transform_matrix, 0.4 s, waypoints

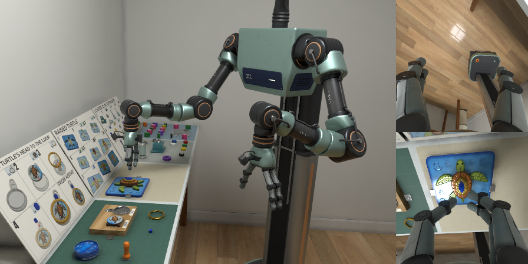R 573 -252 104, 1 0 -100, -59 -81 0, 19, tips 0 -18 146, 12 18 146, -12 17 146. L 409 344 187, 0 0 -100, 0 -100 0, 126, tips 0 75 145, 12 -74 147, -12 -74 147. Base. Camera 1060 1042 615, -51 -82 -26, -85 52 4
right matrix: 0.809 -0.588 0.005 0.573 -0.588 -0.809 0.001 -0.252 0.004 -0.004 -1.000 0.104; gripper: 0.019; thumb: 0.000 -0.018 0.146; index: 0.012 0.018 0.146; middle: -0.012 0.017 0.146
left matrix: 1.000 0.000 -0.002 0.409 0.000 -1.000 -0.001 0.344 -0.002 0.001 -1.000 0.187; gripper: 0.126; thumb: 0.000 0.075 0.145; index: 0.012 -0.074 0.147; middle: -0.012 -0.074 0.147
base: 0.000 0.000 0.000

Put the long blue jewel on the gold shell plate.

right matrix: 0.809 -0.588 0.000 0.562 -0.588 -0.809 0.001 -0.244 -0.001 -0.001 -1.000 0.167; gripper: 0.018
left matrix: 1.000 0.000 -0.003 0.409 0.000 -1.000 -0.002 0.344 -0.003 0.002 -1.000 0.187
